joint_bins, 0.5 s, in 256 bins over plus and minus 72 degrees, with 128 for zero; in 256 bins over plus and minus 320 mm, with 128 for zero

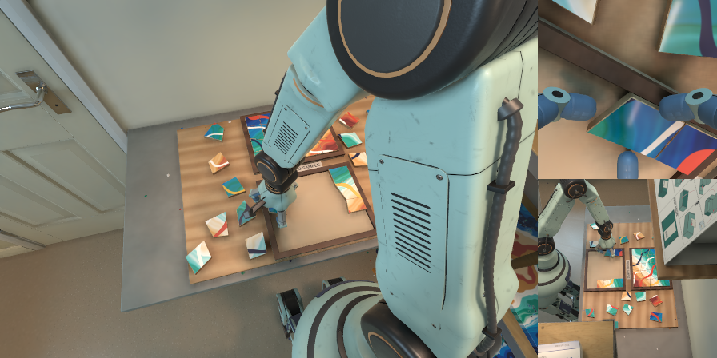R joints -20 21 137 -15 14 34, 298 111 34, 3 -1 -100, 100 0 3, 54, tips 0 -35 136, 30 18 136, -31 18 137. Torso joints 273. Base. Camera 37 195 685, 47 -11 -87, -23 -97 0

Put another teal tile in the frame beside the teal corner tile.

128 126 128 130 130 127 99 128 127 129 129 128 129 127 128 129 128 128 128 128
